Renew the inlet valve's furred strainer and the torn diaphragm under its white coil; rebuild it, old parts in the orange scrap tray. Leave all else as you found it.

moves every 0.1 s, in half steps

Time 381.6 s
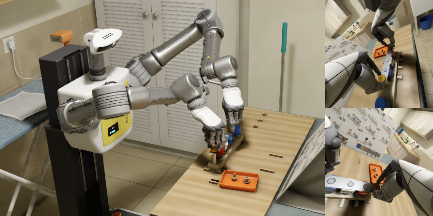C525 R533714623502600497564496423013t515529634i517568635m507548568r489547560e451648583 L551714658500600496484504599012t515469634i517431636m507452568r488453560e540643770

R497498499502422499500t500497500i500503500e438528448 L496496500500418500500t500503500i500498500
R499498498502418499500t500498500i500503500 L497498499499414498500t499504500i500496500
R497498499502418499500i500504500m500498503r500498504 L497498499499414498500
R498500501502418499500m500499506r500499505 L497500499500412500500t500501500m500501505r500502505e487474429
R498500501502420499500i499502500m500501508r500499506 L497498499502414499500t500499500m500501506r500501505
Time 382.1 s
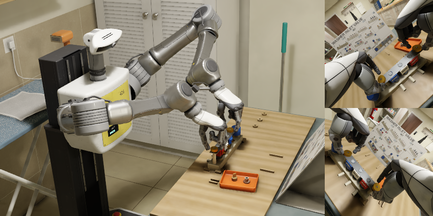C525 R533714623503600499599497490017t515527634i517573635m507547572r489546565e436655572 L551714657502600497416503554018t515473634i517426636m507453571r488454563e538637761

R497498499501424497500m500500507r500499506e466514482 L498500501502420499500m499500506r500501506
R498498501504432498500m500500506 L496500502501428497500m499500507r501501505
R499498503504450498500r500498504 L497500503503446497500m500500502r501501505
R499500503502470499500 L497500503504468498500m500500502r500502504
R498500501500486500500 L499500503503484501500m500500502
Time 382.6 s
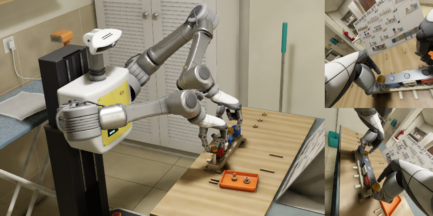C525 R533714623504600501594496535017t515527634i516574635m507547580r489543571e431657569 L551714657504600499401504510017t515472634i517426636m507453577r489456570e533631745

Lr500501501
Lm500500502
hold
Rt500501500i500498500 Lt500499500i499503499m500500501
Rt501504500i500495500 L498500501500502500500t501496500i500507499
R499498503500502500500i500495500 Li500506500
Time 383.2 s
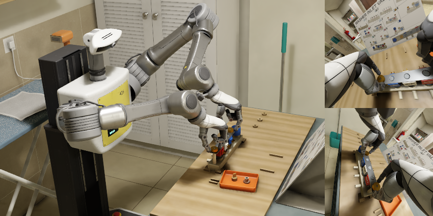C525 R533714623503600501594496535013t515529634i516571636m507547580r489543571e431657569 L551714657504600500401504509012t515470634i517430635m507453580r489457571e533631744

R499498503500504500500t500504500i500494500 L499498503500504500500t501496500i500504500
R499498503500506500500t500501500i501494500 L499498503499506498500t500501500i499500500
R499498503500510500500i500498499 L499498503499510498500t500495499i500505498m500500499r500500499
R499498503500514500500t500506499i501493498m500500499r500500499 L499498503500514500500t501490497i502511497m500500497r500500497e503502512
R499498503500522500500t501512497i502489496m500500496r500500497 L499498503500522500500t501486496i502513496m500500496
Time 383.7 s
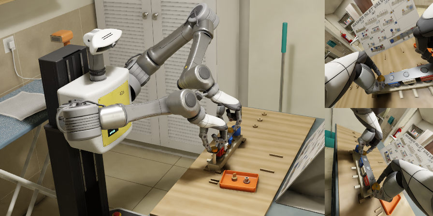C525 R533714623503600501596496527011t515530634i517567635m507547579r489543571e431657569 L551714657504600500402504518010t515468634i517433635m507453578r489457569e533632746

R499498503499530498500t501515496i502487496 L499498503500530500500t501487496r500500497
R499498503499542498500t501514496m500500497r500500497 L499498503500542500500t501486496i502513496m500500497r500500497
R499498503500552500500t501510498i501491498m500500497r500500497e523490512 L500498504498552501500t501487497m500500497r500500497
R499498503500558500500t501508498i501492498m500500497r500500497 L500498504498558501500t501487497m500500497r500500497
R500498504498558501500t501510498i501491498m500500497r500500497 L501498506498560501500t501487496m500500497r500499497e517526558
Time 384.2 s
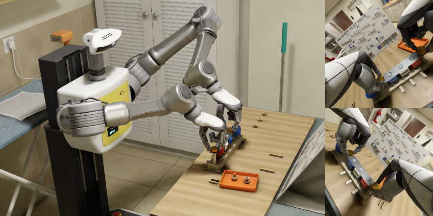C525 R533714623504600500599496485009t515532634i517567635m507548573r489543566e434655571 L550714657504600498418504556008t516468634i517434635m507453573r489457564e537636757

R499500503498560501500t501511497i501489497m500500497r500501497 L502500505500560500500t501487496m500500497r500499497
R500498504498560501500t501513497i501488496m500500497r500501497 L503500507500560500500t501487497i502511497m500500497
R501498506498558501500t501514496i502487496m500500497r500501497e550478535 L505500507498560501500t501487497m500500497r500499498
R501498508498556501500t501514496m500500497r500501498 L508500508499558503500t501487497m500499497
R500498509498552501500t501513496m500501498 L507502506499552503500t501487496r500499499
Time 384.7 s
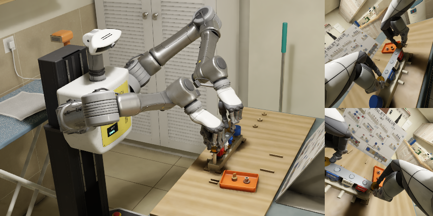C525 R532714622504600498578496438008t516533634i517566635m507548569r489545561e444651577 L550714657502600497457504590007t516467634i517435635m507452568r489455561e539640768

R501498508498546501500t501513496r500502499 L504504505498544501500t501489497i501509497m500499499r500498499e502504510
R503500507500534500500t501512497 L504504505498534501500t500496499i500502499m500500501r500499501
R501500508500522500500t501512497 L504504505500522500500t500496499m500500503r500500502
Rt501512497 L503506503500510500500t500496499m500501504r500501503
R503500507499504503500t501513496 L503504503500504500500
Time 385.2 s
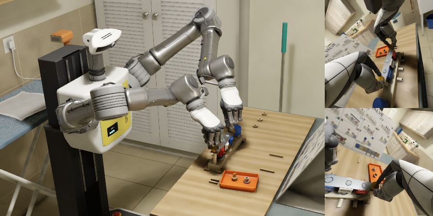C525 R532714622503600497563495423009t516533634i517567636m507549568r489547560e451648582 L550713657501600496477505597006t516466633i517435634m507453571r489454563e539641770

Rt501513496 Lt500496499m500500502r500501502
Rt501513496 Lt500496499
R501498502500500500500 L499500503t500496499m500500501
Lt500496499r500500501
hold
R500500504
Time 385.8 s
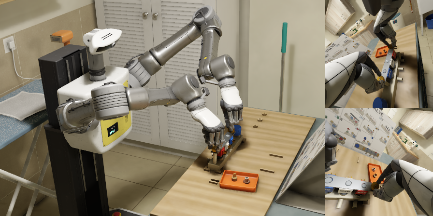C525 R532714622503600496563495422009t516532634i517566636m507549568r489547560e451648583 L550713657501600496477505597006t516465633i517435634m507453573r489455565e539641770

R499498503 L499498503
hold
Li500504499
Li500504499
Rt501512497
R500498504500498500500t501506498i501494498 L500504500500498500500t499498500i500502500m499500502r500501501
R501500508500492500500t500500499i500501500 L501506502500492500500t499503501i500497501m499501503r500501503
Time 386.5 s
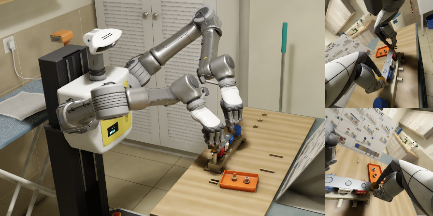C525 R532714622503600496563495423010t516532634i517567636m507549568r489547560e451648582 L550713657501600496476505597004t516465633i517437634m507453574r489456566e539640770

R501500508501474502500t500499500 L501506502500474500500t499506501i499491501m500500506r500501505
R501498506503450501500 L501506502501452502500t499507501i499490501m500500506r500501505
R499496503503430501500t500499500i500500499 L500504500501432502500t499506501i499491501m500500502
R498496501502418499500i500501500e436528454 L497498499500418500500t499504500m500500502e493482455
R497498499502414499500t500498500i500504500 L497496499501412497500t500501500i500499500
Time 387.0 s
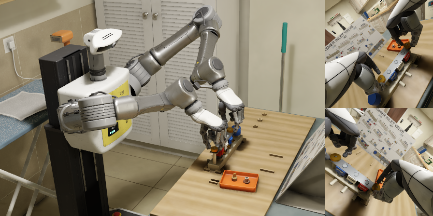C525 R533714623503600498594497465014t515529634i517569635m507549568r489547560e441653575 L551714658502600497430503572018t515473634i516425636m507453580r489457571e539639765

R496498500502410499500t500497500i500503500 L497496499501410497500
R497500499502414499500t500498500i500503500m500499502r500499502 L497498499501416497500e478468414
R500500500501422497500i500502500m500499506r500498505 L498500501501424497500
R499498503503440497500t500501500i499502500m499500506r500497507 L499500503502440499500
R499498503504460498500m499500507r500498507 L499500503502458499500
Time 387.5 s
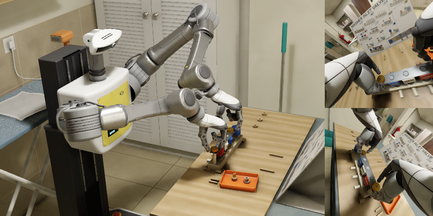C525 R533714623504600501596496529017t515527634i516574636m507548574r489544567e431657569 L551714657503600499401503516017t515473634i517426635m507453581r489457571e534632747

R499500503502478499500m500499506r500499505e500500500 L499498503502476499500e487490466
R499498503m500499504r500500503
R499496503500498500500m500500502r500500502
Rm500501502
Rt500499500i500499500 Lt500499500
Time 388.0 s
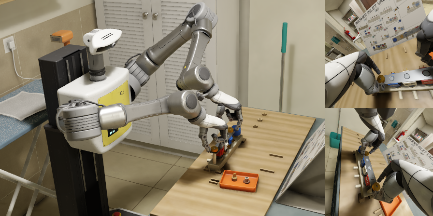C525 R533714623504600501593496535017t515528634i516574636m507547580r489543571e431657569 L551714657504600500400504509017t515473634i517426635m507453581r489457571e532630743

Rt500503501i500496500m500500501 Lt501495500i500503500
R499498503500502500500i500495500 L498500501500502500500t501494500i500504500
R499498503500504500500t501504500i500494500 L498500501500504500500t501495500i500505500
R499500503500504500500t501506500i500494500 L499498503498506501500t500501500i500505500
R499500503500508500500t501506500i501494500 L499498503498508501500i500505500
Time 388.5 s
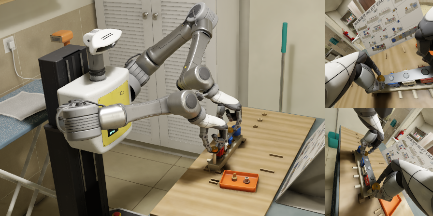C525 R533714623504600502594496533011t515531635i516569636m507547580r489543571e431657569 L551714657503600500401503512011t515470635i517431636m507453581r489457571e532631744

R499498503500512500500t501504499i501495499 L499498503499510498500i500505500
R498498501500518500500t501510497i502490497m500500497r500501498 L499498503499518498500t501494499i501504499m500500499
R498500501500526500500t501515495i502486495r500500497 L499500503500526500500t501488497i501509497m500500497r500499497
R499498503500538500500t501515495i502486495m500500496r500500497 L499500503500538500500t502483496i502513495m500500496r500500497
R498498505500550500500t502516496i502484495m500500497r500500497 L499498503500550500500t501485496r500500497
